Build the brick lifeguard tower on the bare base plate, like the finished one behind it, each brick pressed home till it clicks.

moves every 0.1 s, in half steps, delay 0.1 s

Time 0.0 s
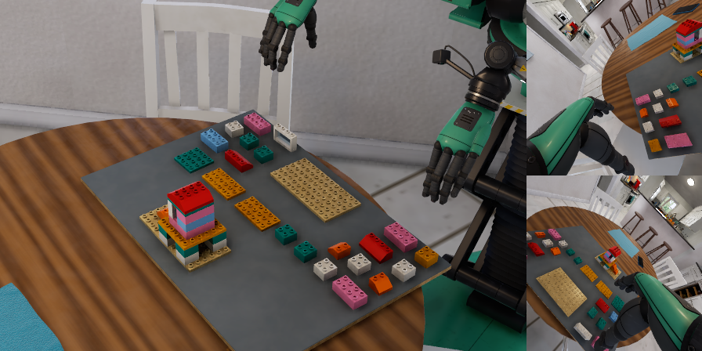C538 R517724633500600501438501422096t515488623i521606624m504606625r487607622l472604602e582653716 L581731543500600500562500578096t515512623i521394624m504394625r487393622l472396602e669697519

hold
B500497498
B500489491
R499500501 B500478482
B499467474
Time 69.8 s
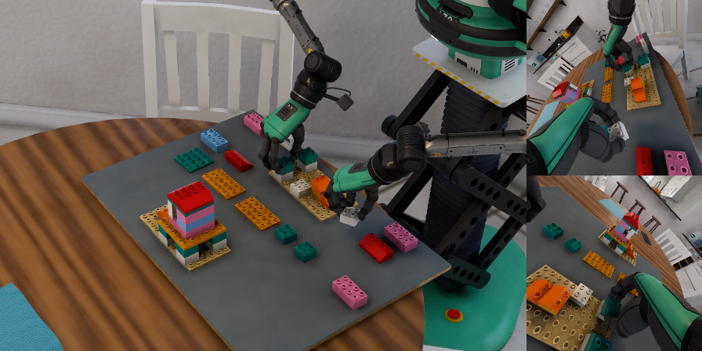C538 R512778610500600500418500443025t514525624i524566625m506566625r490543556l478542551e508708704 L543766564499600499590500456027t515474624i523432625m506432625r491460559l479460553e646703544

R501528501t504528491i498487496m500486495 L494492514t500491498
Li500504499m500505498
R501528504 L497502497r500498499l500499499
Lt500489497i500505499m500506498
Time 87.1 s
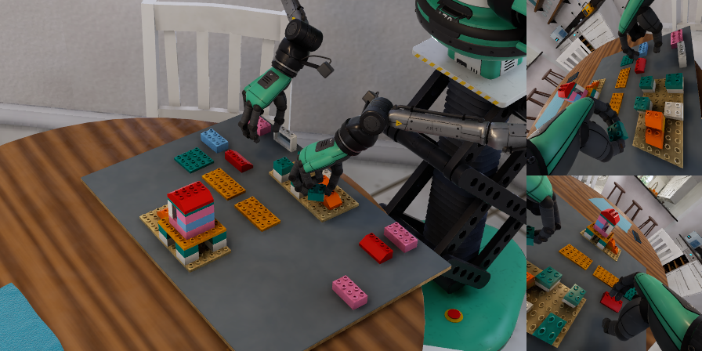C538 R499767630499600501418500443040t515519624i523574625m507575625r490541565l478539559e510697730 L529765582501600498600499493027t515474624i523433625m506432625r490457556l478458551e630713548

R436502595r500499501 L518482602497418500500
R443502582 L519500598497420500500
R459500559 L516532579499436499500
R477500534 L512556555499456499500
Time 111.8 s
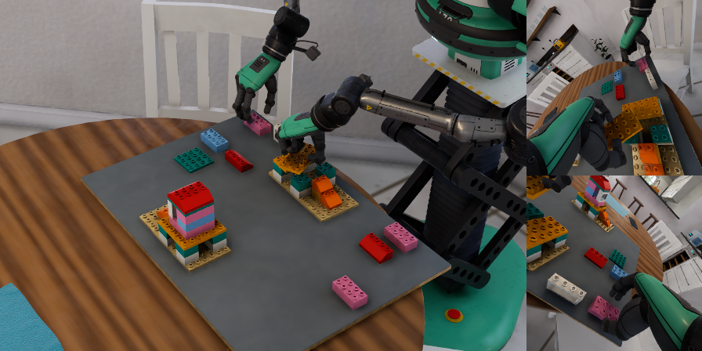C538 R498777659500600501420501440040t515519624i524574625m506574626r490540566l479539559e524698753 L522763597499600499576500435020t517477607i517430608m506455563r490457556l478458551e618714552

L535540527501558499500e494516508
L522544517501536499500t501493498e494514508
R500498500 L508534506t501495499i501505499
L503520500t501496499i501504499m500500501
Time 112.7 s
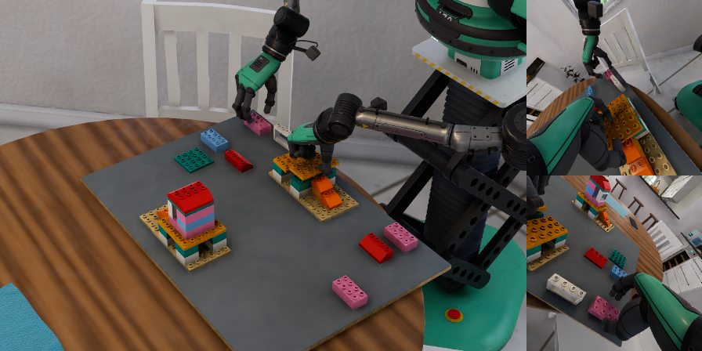C538 R498777659500600501420501440040t515519624i524574625m506574626r490540566l479539559e524697753 L527771601500600500556500417019t517477607i517430608m506456564r490457557l478458552e617717553

R499500501 L499498501
hold
hold
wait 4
R503518500 L499504501501502501500
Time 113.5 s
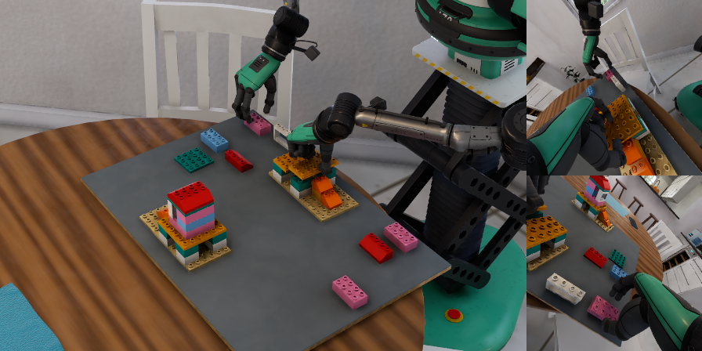C538 R497777659500600501420501440040t515519624i524574625m506574626r490540566l479539559e524697753 L527771601500600500556500417019t517477607i517430608m506456564r490457557l478458552e617717553

R503534500499500499500t500503500i500498500m500497500 L496510501503504503500
R503532500t500505500i500495500m500495500 L496516504501504501500
R500516500m500495500 L496516504
R500506500t500504500i500495500m500495500 L497510506
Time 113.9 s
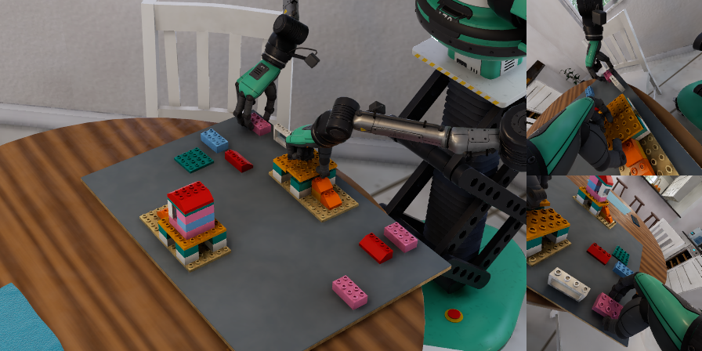C538 R498783659501600501420501440032t515523624i524570625m506570626r490540566l479539559e523699752 L526774602499600501554501416019t517477607i517430608m506456564r490457557l478458552e616719554

Rt500499500i500501500m500499500 L499504504
Rt501514496i499494498m500493497r500500499l500500499
R500496500t502529490i498486496m500486494r500500497l500500498 L501502504
R500482500t503534487i498483495m499483493l501500497 L500500503
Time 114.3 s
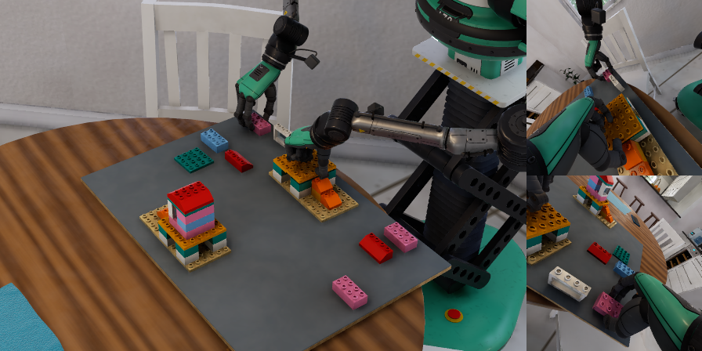C538 R498783659501600501420501440026t516527623i523568625m506568625r490540565l479539558e523699751 L526774603499600501554501416020t517477607i517430608m506456564r490457557l478458552e616719555

R501462496t503531488r500500497 L499502501m500500501
R509438480r500500497l501501497 L497502500t501494499i501505498m500499500
R516426465t503528490i499485496m500485494r500500497 Lt501493498i501506497m500499499r500500499l501500499
R518438458t502525492i499487497m500487495r500500497l500500498 Li501507497
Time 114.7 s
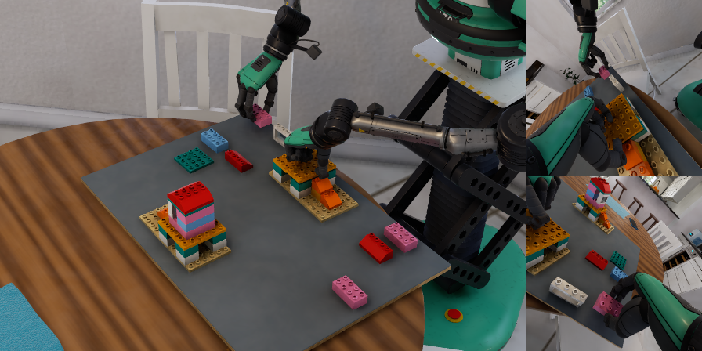C538 R499772655500600500420500440026t515527624i523568625m505567625r490540561l479540555e523697752 L525774603499600501554501416020t517477607i517430608m506455564r490457557l478458552e615719555

R515462463501502499500t501521493i499489497m500489496r500500497l500500498e478494471 L500502500t501492498m500500499l500500499
R507484479t501517495i499491498m500491497l500500498 Lt501491498i501508497m500500499
Rt501514497i500493499m500493498r500501498l500501498 L501504499
R500500500t500512497i500494499r500501498 L501506499
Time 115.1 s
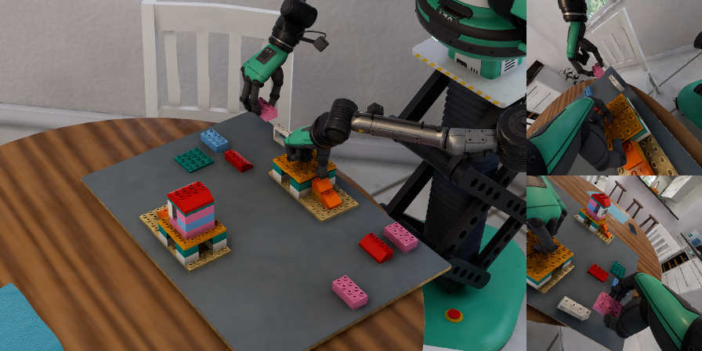C538 R501767650501600501420501441027t515526624i523568625m506568625r490540558l479540552e520696748 L525774603499600501554501416020t517477607i517430608m506455563r490457556l478458551e616719555

Rl500501499 L501508499
Rt500511497i499495498m500494498r500501499l500501499
R500500500
Rt501512497i499494498m500493498r499501499
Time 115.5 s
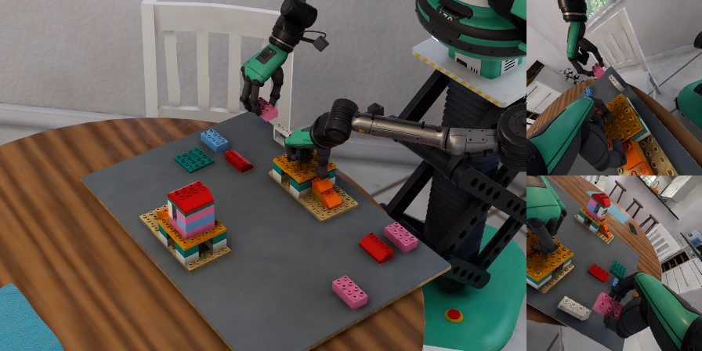C538 R501767650501600501420501441027t515526624i523568625m506568625r490541557l478541551e520696748 L525775603498600501554502416020t517477607i517430608m506455563r490457556l478458551e616719555

Rt502517495i499492498m500491497r499502499
Rt502522494i499490498m499489496 Lt501493499i501506498
L500504500500500500500t500498499i500502499
Ri499489497m499488496 L500500500t500501500i500499500
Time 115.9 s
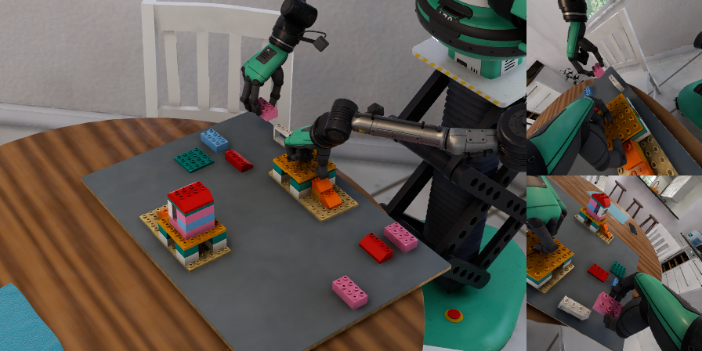C538 R501767650501600501420501441026t515527624i523568625m506568625r490543556l478541551e520696748 L525775603499600501554502416020t517477606i517430607m506455563r490457556l478458551e616719555

Rt502520494i499489497m500489496 Lt500502500
Rt501518495i499490498m500490497 L500498500t500503500i500498500
Rt501517495i499491498m500491497 L500496500t500503500i500497500
Rt501516496i499492498 L500492500i500497500m500500501
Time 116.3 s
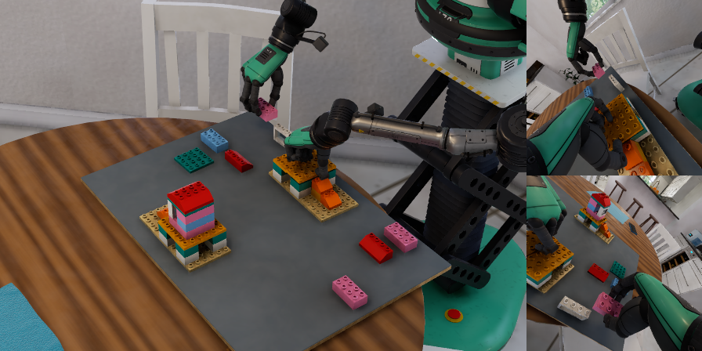C538 R501767650501600501420501441026t515526624i523568625m506568625r490543556l478541551e520697748 L525775603499600501554501416023t517480606i517428607m506455563r490457556l478458551e616719555

Rt501514496i499493498m500492497 L500486500t498507503i498492502m500501505r500502504l500500503
Rt501513497 L500480500t498511511i498488511m500502507r500501504l500501504
Rm500493498 L500476500t499513515i499487517m500501508r500501503l501502506
Ri500494499 L500474500t501512513i500488513m500500506r500501506
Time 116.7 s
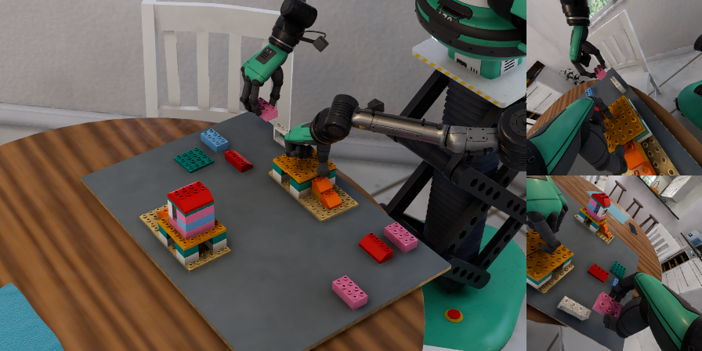C538 R501767650501600501420501441027t515526624i523567625m507567625r490543556l478541551e520696748 L525771603498600501554502416041t516491617i515414620m506457570r490459560l478460555e616718554

L497470500501500501500t502507507i500494506l500500502
L489470503503500503500t501502502m500500502l500500502
Rt501512497 L469480511507498504500t499501501
Rt501511497i499495498m499494498 L450496518511496506500r500500501
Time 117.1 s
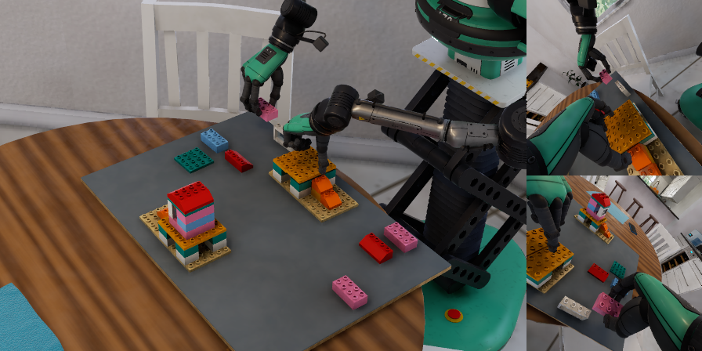C538 R501767650501600501420501441027t515526624i524568625m507568625r490543556l478541551e520696748 L523765603497600503554505416051t517498624i515408626m506456574r490460565l478460559e614717554

Rt501511498 L450506518511494506500t498501500
Rt501510498i499495499 L460510513510496504500e477508517
Rt501514497i499494499m500493498 L479512507
Rt501516496i499493499 L491520503503500503500
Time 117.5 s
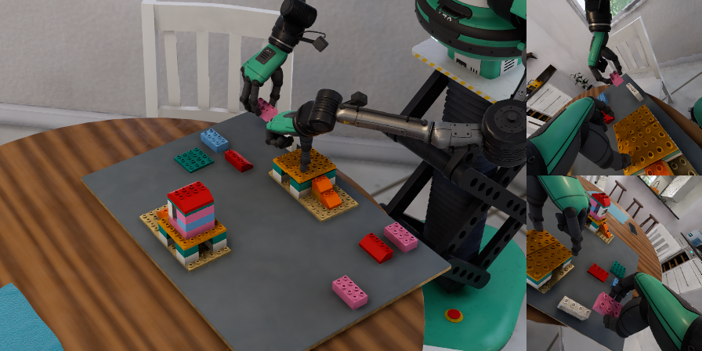C538 R501767650501600501420501441027t515525624i523568625m506568625r490543556l478541551e520697748 L514767607494599510556512418052t515499624i515408626m506456574r490460566l478460559e609719558

Ri499492498m500492497 L500538500
Rt501514496 L501550499
Rt501513497i500493499m499492498 L503550500
Rm499493498 L506544497
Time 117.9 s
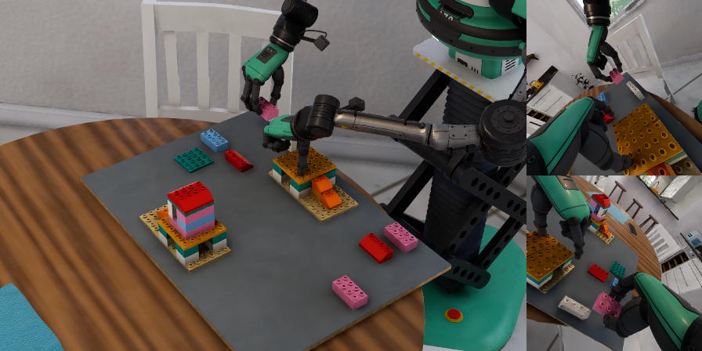C538 R502767651500600501420501441027t515526624i523568625m506567625r490543556l478541551e520696748 L514770607493599508556511418054t515500624i515408626m506456574r490460566l478460559e608720560

Rt501513497 L504512496t500497501
Rt501511497i499494498m500494498 L507480499
Rt501509498i499495498m500495498 L528470515
Rt501508499i499496499m500496499 L553474535e540494475
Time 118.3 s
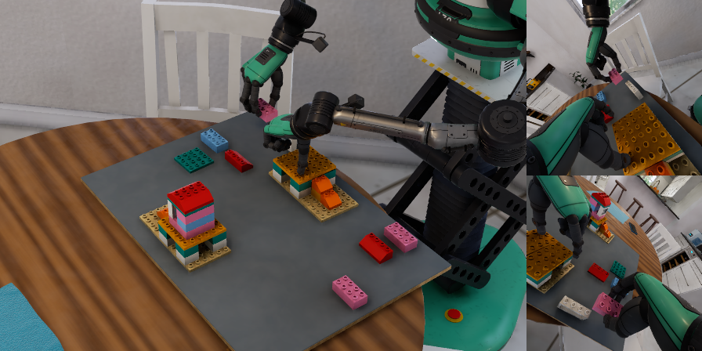C538 R501768650501600501420502440027t515525624i524567625m506567626r490543556l478541551e520697748 L515767608494599509556511418051t515498625i515408626m506456574r490460566l478460559e610720558

Rt501509498 L569494545t500501500
Rt501512497i500495499m500495498 L561504544
L538514528
Rt500510498 L514522509
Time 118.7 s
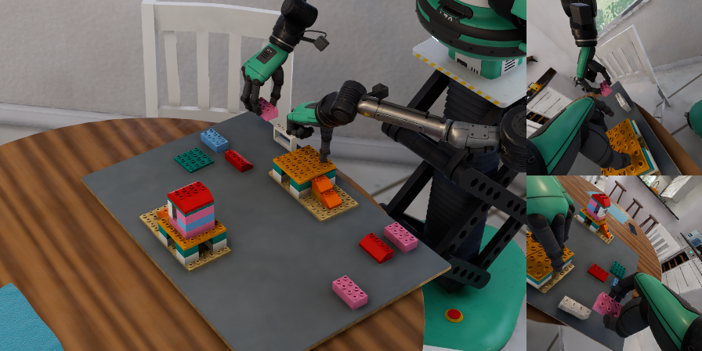C538 R502767650501600501420501441027t516525624i524568625m506568626r490543556l478541551e520697748 L527767616493599510556512418051t515498625i515408626m506456574r490460566l478460559e618720554

L500538500
L500552500
Rt501511498 L503548500
hold
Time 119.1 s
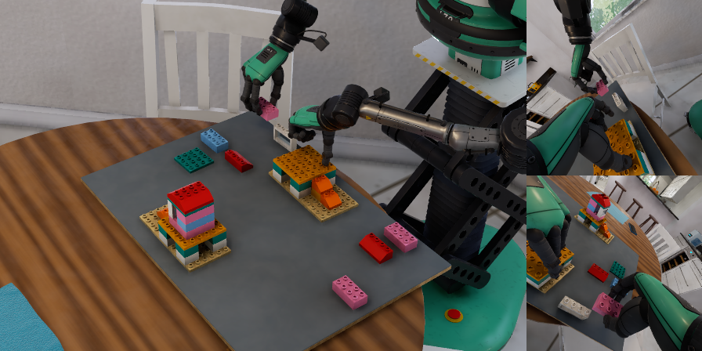C538 R502767651501600501420501441027t515525624i524567625m506567625r490543556l478541551e520696748 L527770616493599508556511418054t515501624i515408626m506456574r490460566l478460559e617721555

L503546494t500497501
L503544494507500502500t501496501
hold
Rt501509498i499496499m500496499 Lt500496501
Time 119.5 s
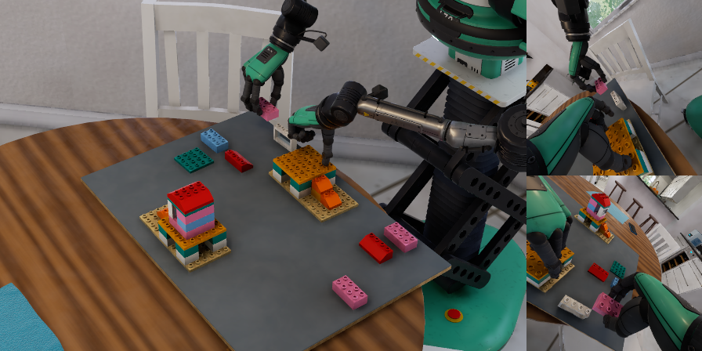C538 R502767651501600501420501441027t515525624i524567625m506567625r490543556l478541551e520697748 L527770616494600505557508418054t515501624i515408626m506456574r490460566l478460559e616720555

L504540496t500496501
Rt501508498 L501520499506502503500t500495501
R497500494 L500498500501500501500
R500500486t501509498 L503482494
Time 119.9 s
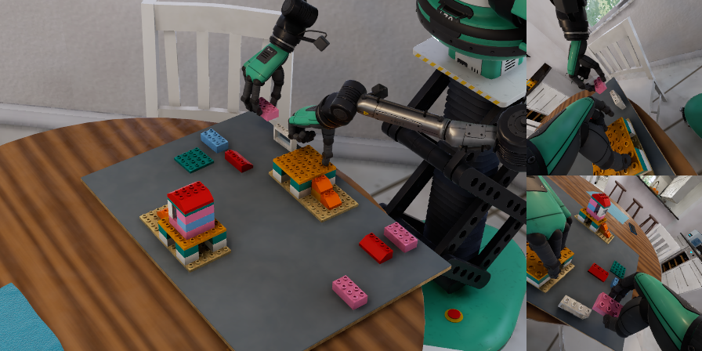C538 R502767650501600501420501441028t516525624i524568625m506568626r490543556l478541551e520697748 L527770616496600503557505418051t515498624i515408626m506456574r490460566l478460559e615720555

R509496475t501511498i500495499m500495499 L512470483504500504500e521484485
R523494452t501512497i499494498m500494498 L538476455501502501500t500501500e547480474
R532492430499502501500 L559486426t500502500e571480467
R540492406i499495499 L572502405500500497500t500503500
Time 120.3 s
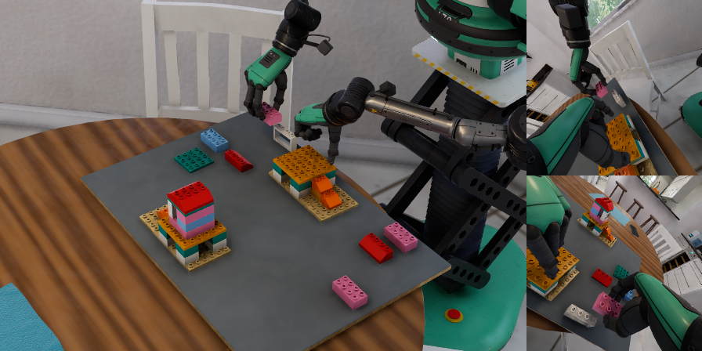C538 R505766641501600501419501441027t516525624i523568625m507567626r490543556l478541551e514698739 L533766608495600504556506418050t515497625i515408626m506456574r490460566l478460559e624716550

R543492392500504500500i500494499e457514380 L578512397499500496500
R546494386t501514497i500493499m499494498e464512371 L581520397
R546494389499502501500e478514371 L581522397497502497500
R543498400499502501500t501513497i499494498e489516385 L582526398496502496500
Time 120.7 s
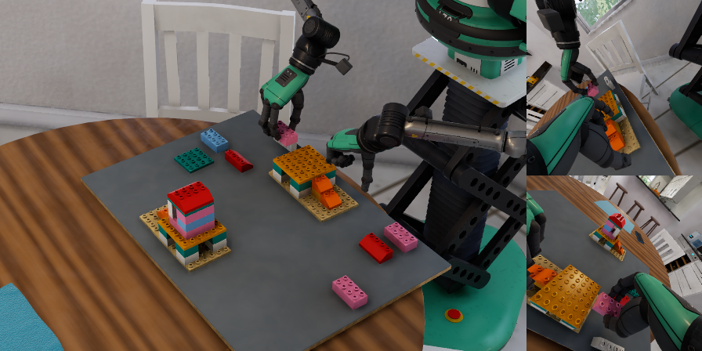C538 R514765619501600501418501442027t516526624i524568626m506567626r490543556l478541551e507701714 L550769586496600503556504417052t515499625i515408626m506456574r490460566l478460559e644713546

R537502414t500511497e500514402 L580524398496502496500
R524510444499502499500t500510498i499495499m500495499e504512435 L574526407496502496500
R512516472 L564524419
R504514493t501513497i499494499m500494498 L546518441499500496500
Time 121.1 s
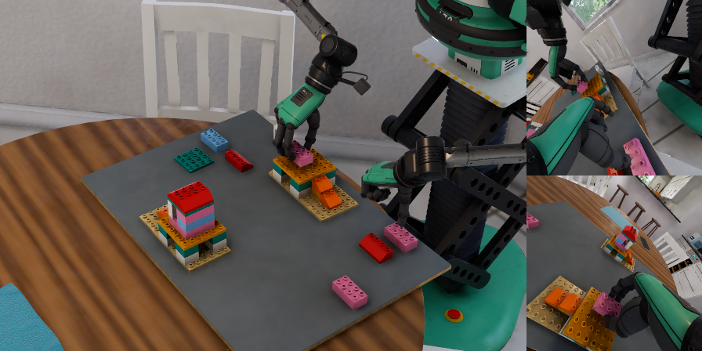C538 R519767606501600500417501444027t515525624i524568625m506568626r490543556l478541551e508704699 L565774567498600500555501417052t515499625i515408626m506456574r490460566l478460559e658709546

Rt501512498 L529510464
Rt501510498i500495499m500495498 L514506483499500499500
hold
Rt500508498i500496499m500496499
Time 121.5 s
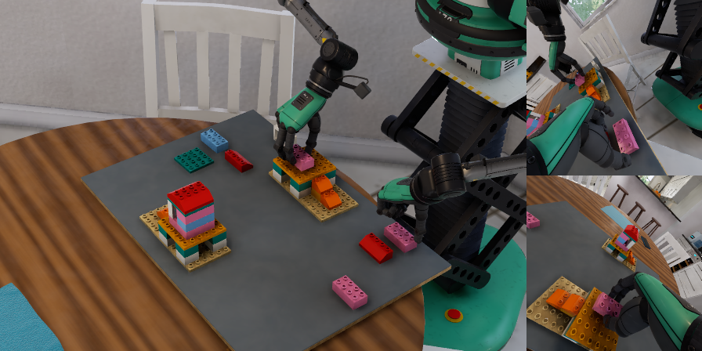C538 R520767606501600500418501443027t516525625i524568625m506567626r490543556l478541551e508704699 L569776562499600500555500417052t515499625i515408626m506456574r490460566l478460559e660708547

Rt500507498m500497499r500500501l500500501
Rt500506499i499497499
Rr500499502l501500502 Lt500501500i501498500m500500504
Lt500505500i504493500m499495523
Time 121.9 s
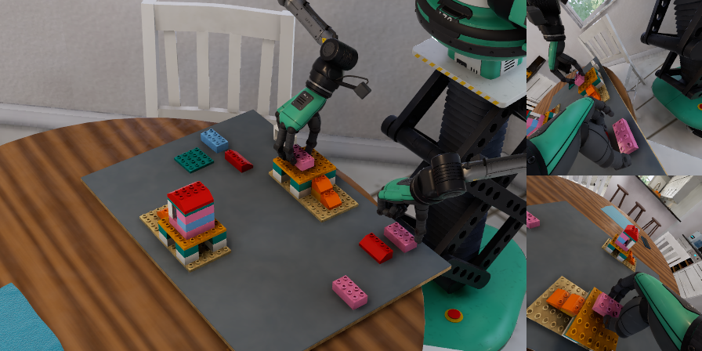C538 R520767606501600500418501443028t515524624i523568625m507567626r490543557l478541552e508704699 L569776562499600500555500417052t515499625i515407626m506457575r490460566l478460559e660708547

Lt500510499i506490500m498472544
Lt500511498i506491499m498448543
Li505494499m499446525
Lt500504499m503467506
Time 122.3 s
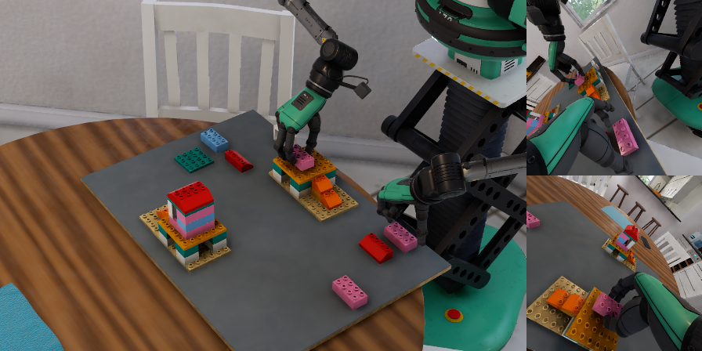C538 R520767606501600500418501443028t515524625i523568625m507567626r490542558l479541553e508704699 L569776562499600500555500417093t515510623i522396625m504409626r490460566l478460559e660708547

Lm502484500
hold
hold
R499508501t501510498i500496499m499496499 Lt500496501i500501500m500501499
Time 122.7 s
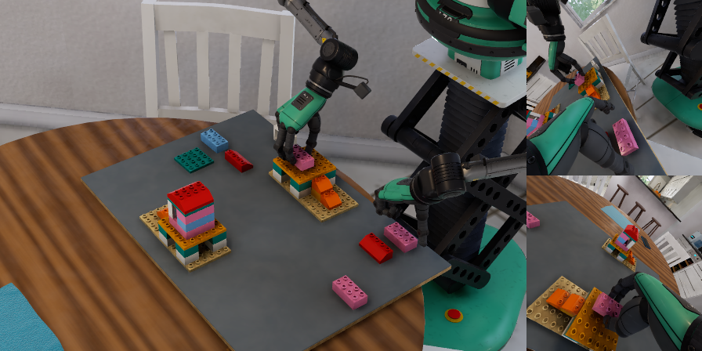C538 R520767606501600500418501443028t515524625i523568625m507567626r490542558l479541553e508704699 L569776562499600500555500417096t515512623i524394624m506394626r490460566l478460559e660708547

R499516501r500501499l500500499 Lt500488502i500506501m500507500
R500514500t501511497r500501498 Lt500485501i500511501m500512500
R503504497t501510498m500495499 Lt500493500i500513500m500513500
R503502500 Lt500497500i500505500m500505500
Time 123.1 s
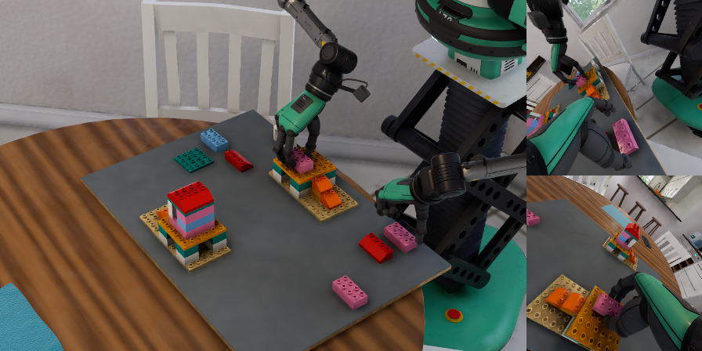C538 R520770606501600500418501443027t515525624i524568625m506568626r490543557l478541552e508705699 L569776562499600500555500417078t515498624i524406625m506406625r490460566l478460559e660708547

Rt501511498i499494499m500494498l500500499 L499500499499500499500t500498500
R500502503r500500499 Lt500492500i500501500m500502500r500500499
R499502504 Lt500498500r499500500
R497502503501500501500t501509498i500495499m500495499 Lt500495500i500504500m500504500
